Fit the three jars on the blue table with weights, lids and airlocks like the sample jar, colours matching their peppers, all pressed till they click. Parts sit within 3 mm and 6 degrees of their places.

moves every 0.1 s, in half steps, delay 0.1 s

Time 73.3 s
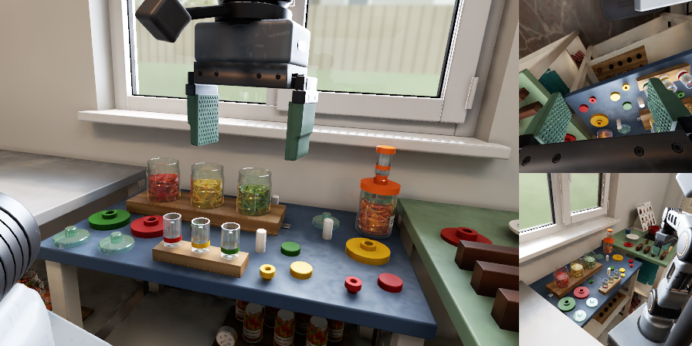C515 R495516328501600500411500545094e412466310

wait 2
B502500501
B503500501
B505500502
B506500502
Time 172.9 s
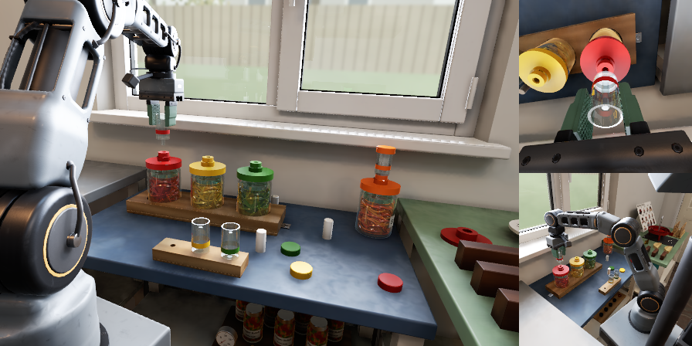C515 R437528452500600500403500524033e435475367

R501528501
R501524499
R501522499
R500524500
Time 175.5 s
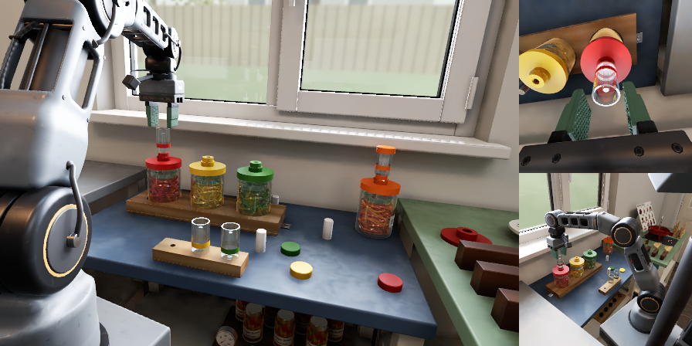C515 R437527452500600500403500524043e435475367

R534490442
R543514423
R546532417
R546544414
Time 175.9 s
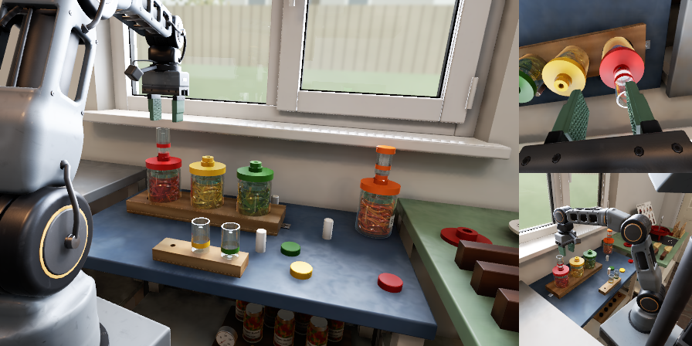C515 R443524441500600500403500524047e436470356

R548550416
R548550416
R548550416
R545550416
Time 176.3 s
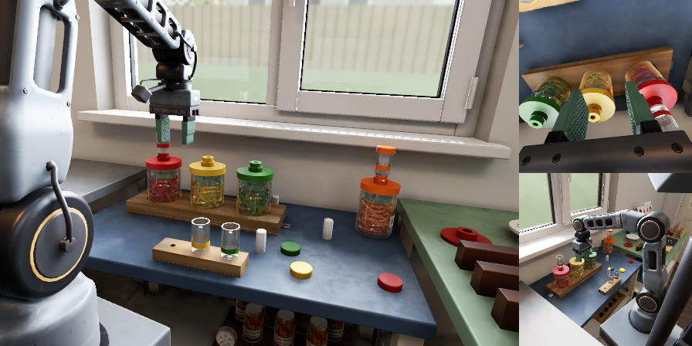C515 R453534423500600500403500524047e437466342

R546550417
R546550417
R546550417
R545550418
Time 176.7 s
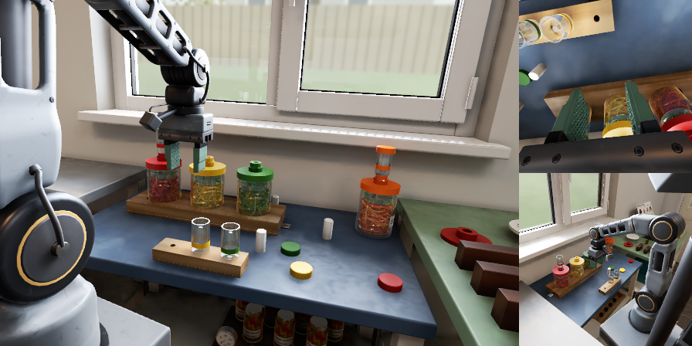C515 R463545406500600500403500524047e435464331

R543546423
R535538438
R525528456
R512514478
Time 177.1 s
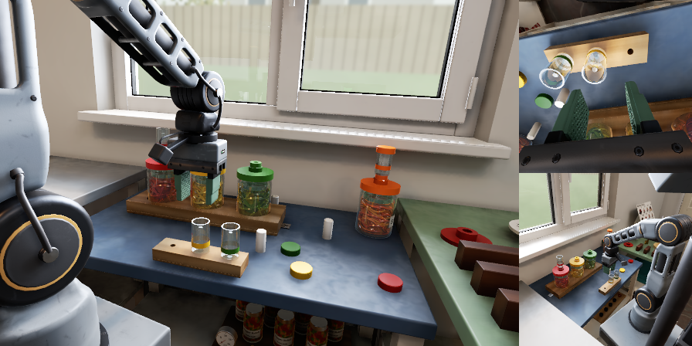C515 R471555390500600500403500524047e433464326

hold
hold
hold
hold
R501516499500500500497
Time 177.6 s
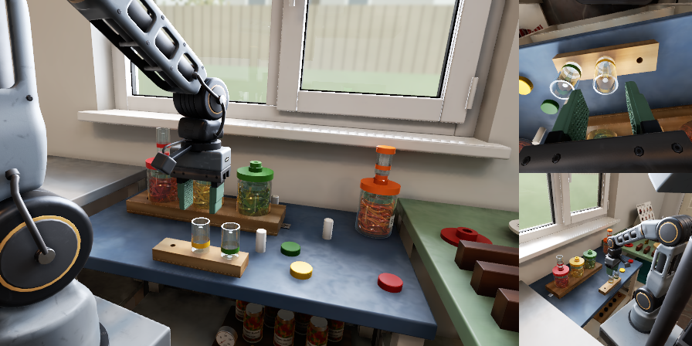C515 R473556387500600500403500524047e433464325

R501534499
R500550500
R500554500
R500548500
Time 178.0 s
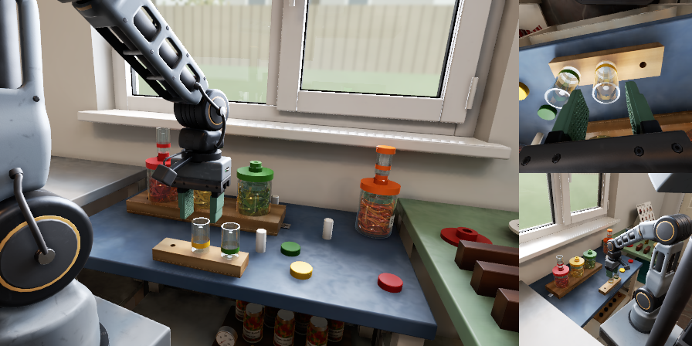C515 R473562387500600500403500524046e435464329

R500532500
R499516499
hold
hold
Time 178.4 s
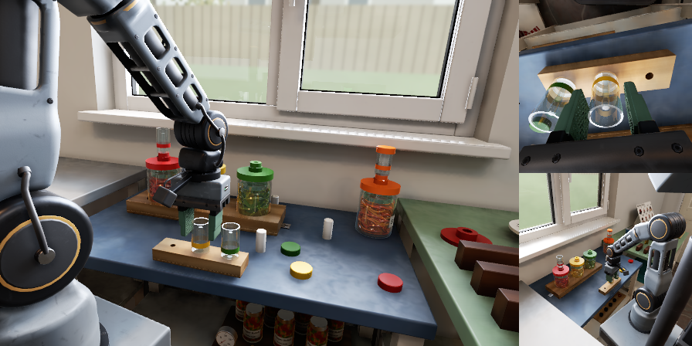C515 R473570387500600500403500524044e438464333

R501500501500500500476
hold
R500500500
hold
